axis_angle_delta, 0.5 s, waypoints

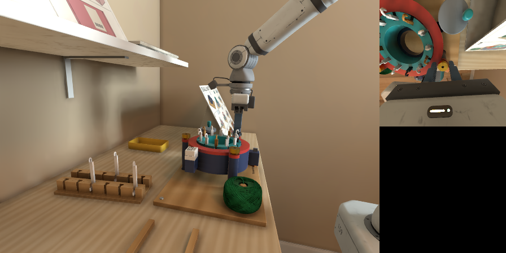R 449 -163 908, 0 0 -100, 17 -99 0, 31. Base. Camera 362 482 1060, 36 -91 -22, -93 -37 3

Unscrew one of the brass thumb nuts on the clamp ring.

position: 0.0 0.0 -0.1; rotation: 0.00 0.00 1.00 39.2; gripper: 0.0
base: 0.0 0.0 0.0
